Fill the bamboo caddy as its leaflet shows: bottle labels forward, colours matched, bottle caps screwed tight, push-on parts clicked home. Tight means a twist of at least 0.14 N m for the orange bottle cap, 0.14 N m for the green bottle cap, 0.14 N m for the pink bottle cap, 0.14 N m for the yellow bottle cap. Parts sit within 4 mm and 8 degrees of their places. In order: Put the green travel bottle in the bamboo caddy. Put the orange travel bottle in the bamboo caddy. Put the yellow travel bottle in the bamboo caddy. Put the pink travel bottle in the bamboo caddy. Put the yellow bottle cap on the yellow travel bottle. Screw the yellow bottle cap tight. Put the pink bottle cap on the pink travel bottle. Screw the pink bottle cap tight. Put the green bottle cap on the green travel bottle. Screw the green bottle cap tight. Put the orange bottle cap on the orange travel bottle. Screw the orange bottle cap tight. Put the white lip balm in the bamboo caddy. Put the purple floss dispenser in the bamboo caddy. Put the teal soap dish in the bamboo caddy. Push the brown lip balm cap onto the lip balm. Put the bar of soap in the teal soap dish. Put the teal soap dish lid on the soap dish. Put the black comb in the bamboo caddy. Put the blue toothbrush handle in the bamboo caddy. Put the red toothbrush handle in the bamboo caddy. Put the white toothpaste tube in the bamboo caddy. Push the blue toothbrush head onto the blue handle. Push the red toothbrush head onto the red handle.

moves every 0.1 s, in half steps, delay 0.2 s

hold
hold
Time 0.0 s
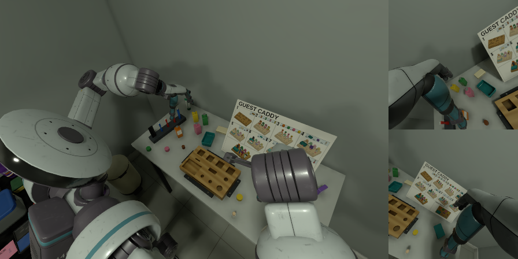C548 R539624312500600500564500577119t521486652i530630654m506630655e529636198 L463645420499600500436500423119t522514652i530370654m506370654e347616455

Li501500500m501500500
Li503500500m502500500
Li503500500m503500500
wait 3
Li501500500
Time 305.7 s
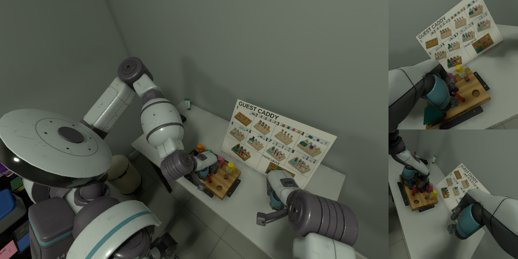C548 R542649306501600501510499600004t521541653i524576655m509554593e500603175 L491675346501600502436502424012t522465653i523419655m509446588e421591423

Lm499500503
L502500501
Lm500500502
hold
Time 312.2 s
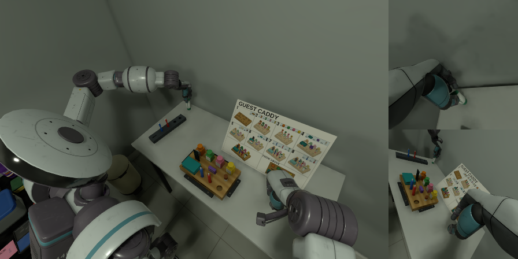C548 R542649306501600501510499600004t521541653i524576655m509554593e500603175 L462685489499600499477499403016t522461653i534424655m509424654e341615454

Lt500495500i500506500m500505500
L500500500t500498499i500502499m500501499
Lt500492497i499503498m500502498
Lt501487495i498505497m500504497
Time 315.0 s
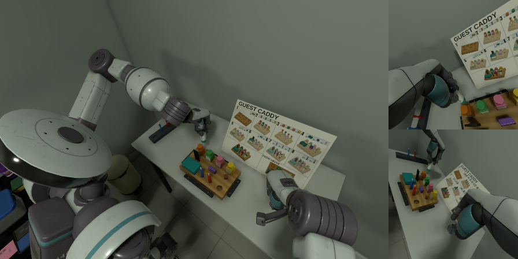C548 R542650306501600500510500600004t521541653i524576655m509554593e500603175 L490658384499600501447500415005t521456653i534431655m509429654e394586437

L534500369500512500500e596482434
L534502369500512500500e595486429
L533510378500510500500e590492430
L528526393498510499500e580506438
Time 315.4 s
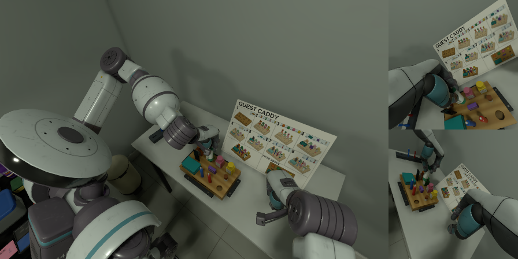C548 R542650306501600500510500600004t521541653i524576655m509554593e500603175 L497658357499600501440501420005t522456653i534431655m509429654e414582423

L519558428e564522458
L510586463497504501500e550542478
L503582488e533546498
L501560498e522552510
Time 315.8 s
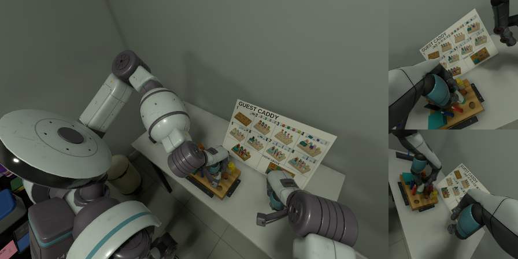C548 R542650306501600500510500600004t521541653i524576655m509554593e500603175 L502663339500600501436501423005t522456653i534431655m509429654e426583414

L500530500e511534509
Le504516505
hold
hold
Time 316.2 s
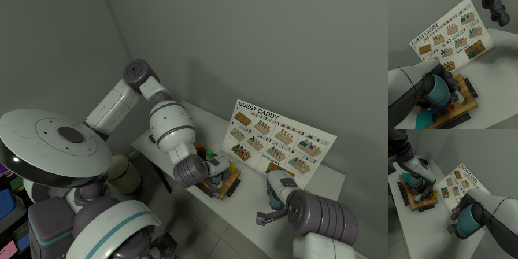C548 R542650306501600500510500600004t521541653i524576655m509554593e500603175 L502676338499600500436500424005t522456653i534431655m509429654e432593414

L498506499502498497500e507514500
L497510498506498494500e513522499
L498514496e515534503
L499512497504498498500e513530502
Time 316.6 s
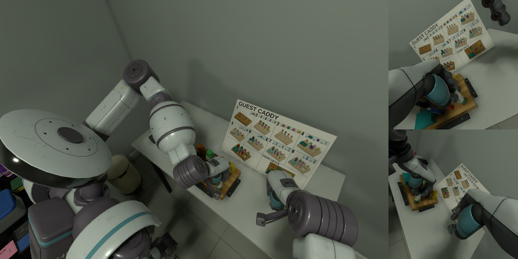C548 R542649306501600501510499600004t521541653i524576655m509554593e500603175 L502676337500600501436501423005t522456653i534431655m509429654e432593414

L500514500e510522499
L500514500e506510499
Le502504501
hold
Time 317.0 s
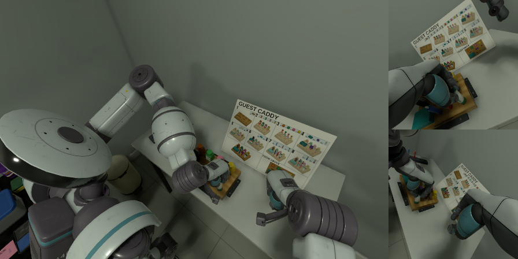C548 R542650306501600501510499600004t521541653i524576655m509554593e500603175 L502680337502600504437504423005t522456653i534431655m509429654e435600414

hold
hold
L500506500t502491497i498505498m500504498e504520505
L500512500t501497499i499502499m500501499e506534509
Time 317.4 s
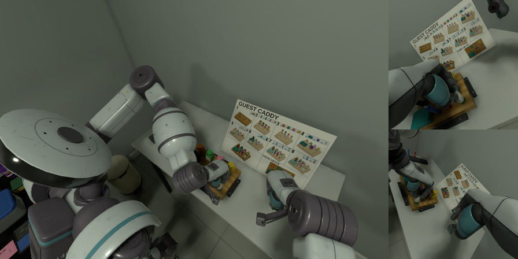C548 R542650306501600501510499600004t521541653i524576655m509554593e500603175 L502680337502600504437504423005t522456653i534431655m509429654e435600414

L500516500t500501500i500499500m500499500
L499512502
L500508500i500499500m500499500
L500502500t500501500i500499500m500499500
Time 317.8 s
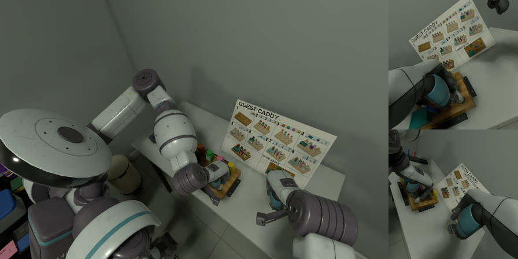C548 R542650306501600500510499600004t521541653i524576655m509554593e500603175 L502683337502600504437504423008t522457653i534429655m509428654e436605415

Lt500503500i500497500m500497500
L500494500t500505500i500495500m500495500
L500476500t500503500m500497500
L500454500t500501500i500497500
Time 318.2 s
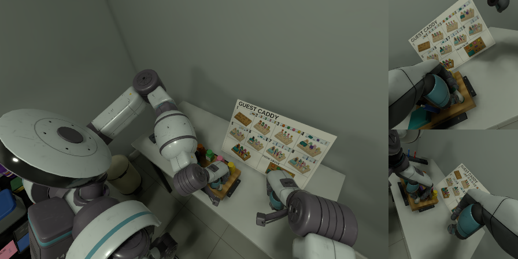C548 R542650306501600501510499600004t521541653i524576655m509554593e500603175 L502683337502600504437504423014t521460653i534426655m509425654e436605415

L500444500
L500446500e488466497
L500466500e490476501
L500486500
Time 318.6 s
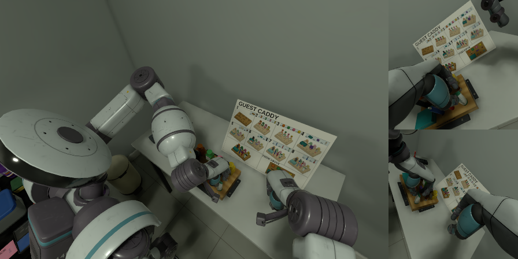C548 R542650306501600501510499600004t521541653i524576655m509554593e500603175 L502673337502600504437504423017t521461653i534423655m509423654e434600415

hold
hold
Lt500501501i500497501
Lt499512502i498485503m499509493
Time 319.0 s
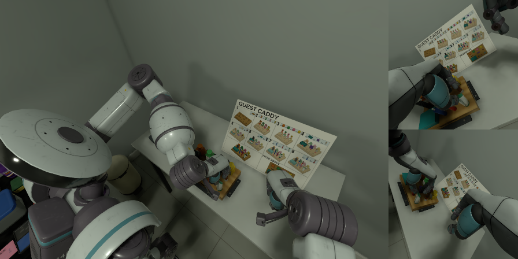C548 R542650306501600501510499600004t521541653i524576655m509554593e500603175 L502671337502600504437504423018t521461653i534423655m509423654e433598415

Lt500529503i495467503m498522471
Lt500540500i491458498m499521452
Lt501538497i493466495m500510453
Lt501525496i493480495m501501474
Lm501501491
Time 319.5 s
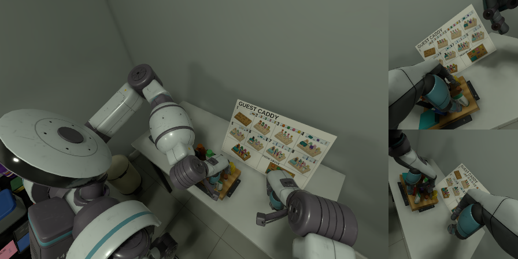C548 R542650306501600501510499600004t521541653i524576655m509554593e500603175 L502671337502600504437504423060t521495656i527383657m507447613e433598415

Li497498499m501500495
hold
L494500508500504500500t499496501i499503501
L484500521500510500500t500492501i500507502
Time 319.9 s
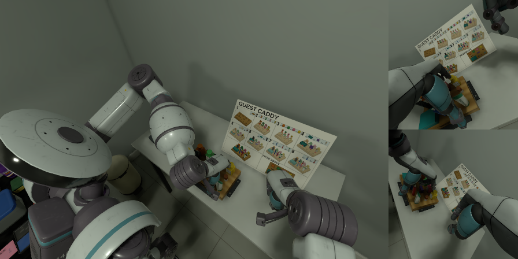C548 R542650306501600501510499600004t521541653i524576655m509554593e500603175 L502671337502600504437504423083t522513652i522371653m508447595e433598415

L464500543500518500500t500489501i500510502
L444500571500530500500t500489500i500511500e402506586
L429500589499538502500t499490500i500510500e367514606
L423498595497540501500t499490500i500509500e345522606
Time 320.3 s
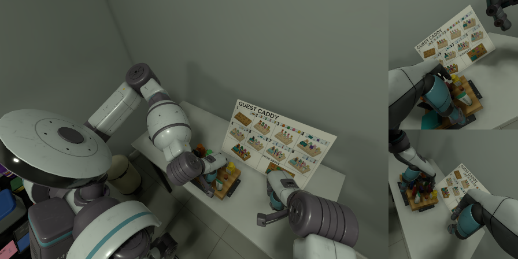C548 R542650306500600501510499600004t521541653i524576655m509554593e500603175 L497671343502600504430504429069t522503653i522381655m509446593e422599426

L424498593497540501500t500489500i500510500e332526597
L425500592499540502500t500489500i500511500e323532586
L428500591499540502500t500489500i500510500e315538572
L428500591499540502500t500490500i500510500e311544557
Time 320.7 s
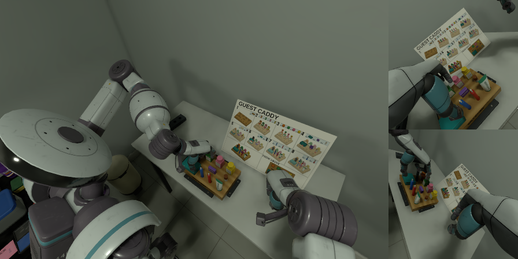C548 R542650306501600501510499600004t521541653i524576655m509554593e500603175 L482671362503600502413504452049t521490653i522394655m509446593e389604446

L426500593497540501500t500491500i500510500e307546538
L425500594498540499500t500491500i501510500e304546521
L423500595498540499500t500491500i500506500e309544503
L421500597499542502500t500498500i500505500
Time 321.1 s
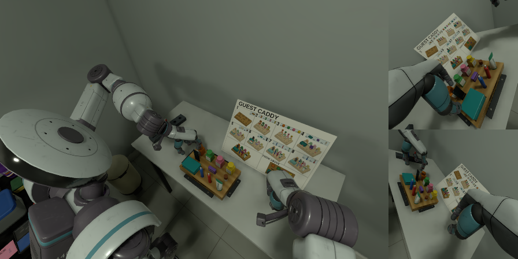C548 R542650306500600501510499600004t521541653i524576655m509554593e500604175 L467671380503600501402503479031t521478653i522407655m509446593e350613454

L422502599499542502500t500497500i500503500
L421506601497542501500i500504499m500499499
L421510604497542501500t500500499i500501500m500499500e370540464
L420514603497544501500t500499500e388536462
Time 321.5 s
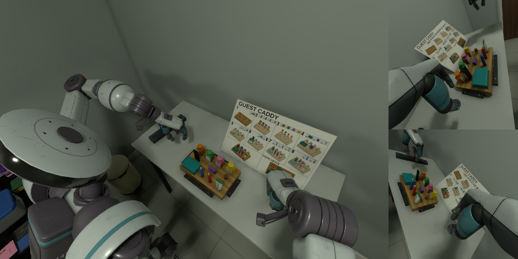C548 R542650306500600501510499600004t521541653i524576655m509554593e500603175 L451671399503600500400503508022t521472653i522413655m509446593e316623450

L420516603499544502500t500499500e412536466
L420518603499544502500e433532470
L421518601499544502500e453524476
L430516591499540502500e468516483
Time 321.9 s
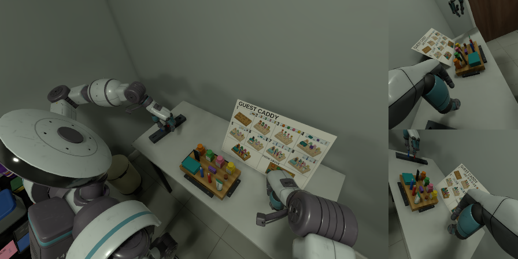C548 R542650306501600501510499600004t521541653i524576655m509554593e500604175 L434674420504600499408504538021t521471653i522413655m509445593e295630443

L449512567499528502500e488508492
L469506539498518503500
L488502518
hold
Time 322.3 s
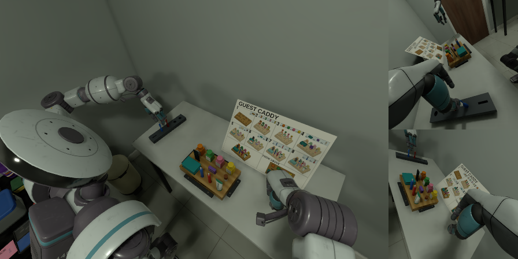C548 R542649306501600501510499600004t521541653i524576655m509554593e500604175 L421677436505600497420506559021t521470653i522413655m509445593e290633440

hold
hold
L498516499502504501500t500498500i501504500
L497530498502508501500t500495500i501506500
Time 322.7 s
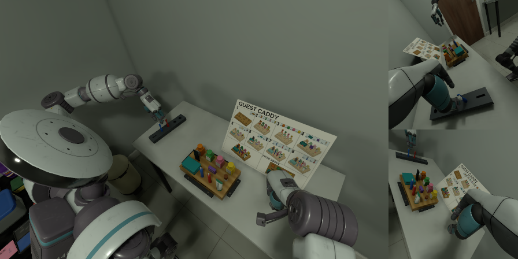C548 R542650306501600501510499600004t521541653i524576655m509554593e500604175 L420677437503600496421505561021t522470653i522413655m509445593e291633440

L497542498i501506500
L498540499t500496500i501506500
L498526499t500496500i501506500
Li500506500
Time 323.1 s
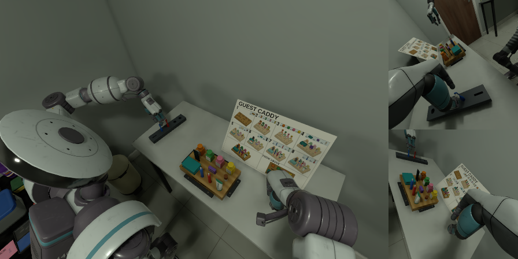C548 R542650306501600501510499600004t521541653i524576655m509554593e500604175 L420684437503600497423504564013t522466653i523419655m509445593e291635440

L500500500t499496500i500506500
Lt499496500i500506500
Lt500495500i501506500
Lt500495500i501506500
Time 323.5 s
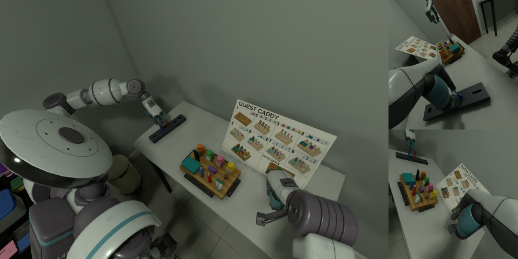C548 R542650306501600501510499600004t521541653i524576655m509554593e500604175 L419686437503600497423504564005t521462653i524427655m509445593e291635440

Lt501497499i501504499
Lt501492497i501509496m500501497
Lt501487496i502513495m500501496
L501498498t501486496i502514495
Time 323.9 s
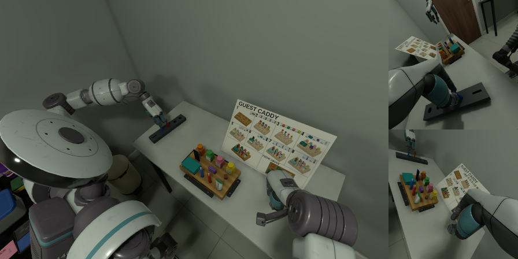C548 R542650306501600501510499600004t521541653i524576655m509554593e500604175 L419686437503600497423504564002t521460654i524430656m509445593e291635440

L503488495500498500500t501486496m500500496
L511476488500492500500t502486496m500500496
L529466459502478501500m500500496e503484502
L551462431501462503500m500500496e510476507
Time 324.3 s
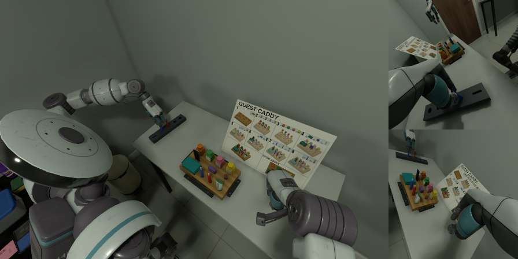C548 R542650306501600500510499600004t521541653i524576655m509554593e500604175 L420684436503600497423504563000t521459653i524431655m509446588e291635440

L563466412502452501500e521478512
L565474409500448500500m500500496e532478517
L564480408501450498500e546472521
L564478411501450498500m500499497
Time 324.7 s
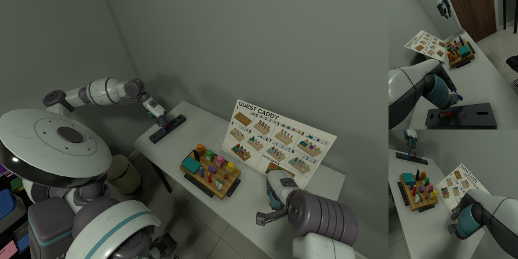C548 R542650306501600500510500600004t521541653i524576655m509554593e500604175 L430678423501600499408502540000t521459653i524431655m509446583e296630443

L563480412501450498500
L562482409499450497500
Re498500499 L565480409502450497500e626478538
L564480411502450497500
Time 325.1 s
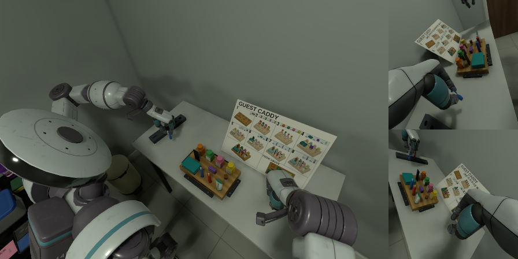C548 R542649306501600500510500600004t521541653i524576655m509554593e500603175 L443674405501600500400501505000t521459653i524431655m509445580e312623449

L562482414501452498500
L561480416501452498500
L560482417501454498500e684438495
L560482417503454499500e690430477
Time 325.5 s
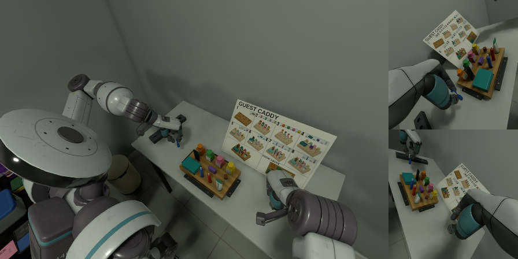C548 R542650306501600500510500600004t521541653i524576655m509554593e500603175 L454670390502600501403502475001t521459653i524431655m509445580e335618454

L559482419503454499500e690432460
L558482416503454499500e686426441
L561482416503454499500e680418418
L561482416503452499500e670430406
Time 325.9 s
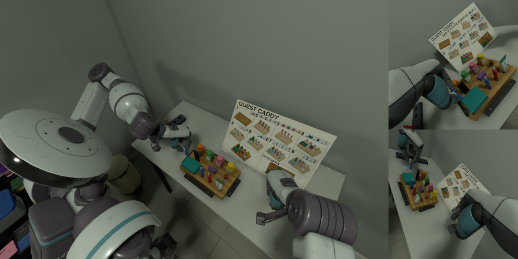C548 R542649306501600500510500600004t521541653i524576655m509554593e500603175 L467666372502600502419503441001t521459653i524431655m509445580e382602447

L553484424503458499500e641448411
L540488440503468499500
L523492465503480499500
L509496487
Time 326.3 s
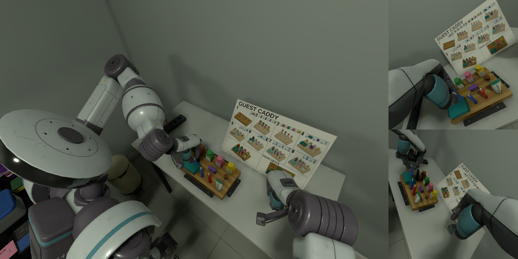C548 R542650306500600500510500600004t521541653i524576655m509554593e500603175 L478663357502600504439504421001t521459653i524431655m509445580e406593434

hold
hold
L502502504
L507504504
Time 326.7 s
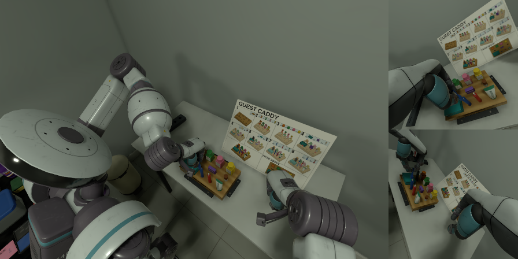C548 R542650306501600500510500600004t521541653i524576655m509554593e500603175 L481662353502600505446506416001t521459653i524431655m509445580e414590428

L506504506
L504504505
L501506503
L500508500
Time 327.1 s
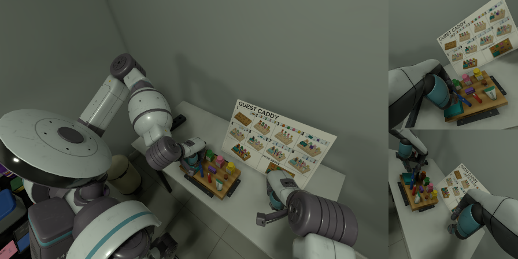C548 R542650306501600501510499600004t521541653i524576655m509554593e500603175 L482662354502600505446506416001t521459653i524431655m509445580e414591428

Lt503487496m500499499
hold
hold
L500502500
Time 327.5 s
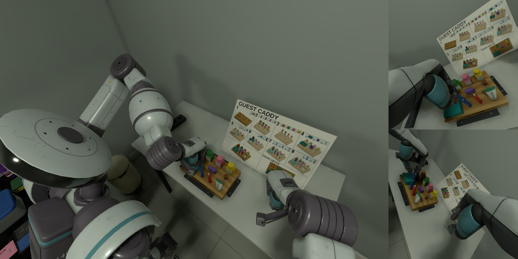C548 R542649306501600501510499600004t521541653i524576655m509554593e500603175 L482663354502600505446506416001t521458653i524430655m509444579e414591428

L500498500
L500494500
L500492500
L500494500
hold
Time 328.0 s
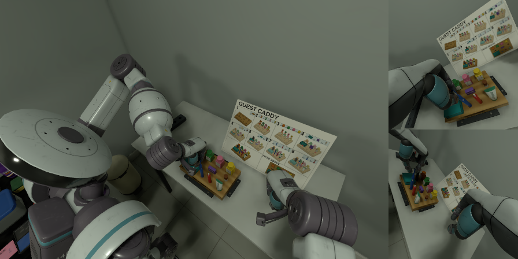C548 R542650306501600501510499600004t521541653i524576655m509554593e500603175 L482662354502600505446506416001t521459653i524430655m509444579e414591428

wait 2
L499502497
L499506497
L498508499
L500506500
